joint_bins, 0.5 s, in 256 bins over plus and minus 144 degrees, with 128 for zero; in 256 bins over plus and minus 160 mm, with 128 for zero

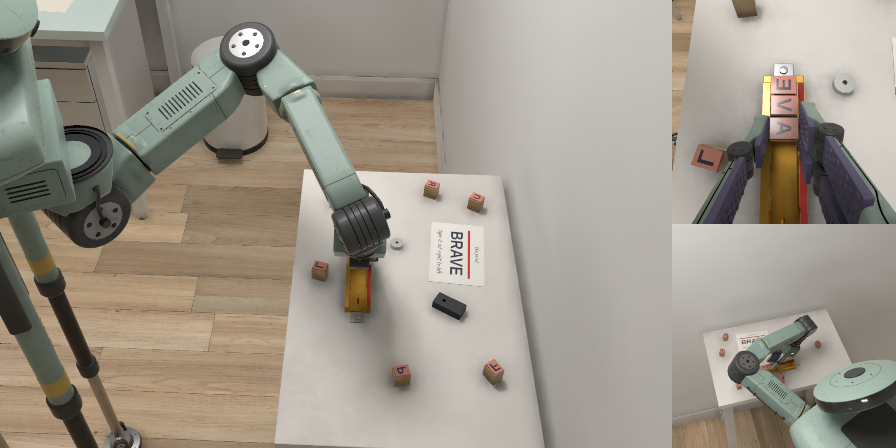R joints -25 112 96 114 87 106 -153, 657 -113 53, 21 51 -84, 92 -38 0, 25. Torso joints 589. Base. Camera 313 -937 1052, 24 65 -72, 94 -34 0

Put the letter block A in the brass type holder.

128 128 129 128 129 128 128 46 128 128 128 128
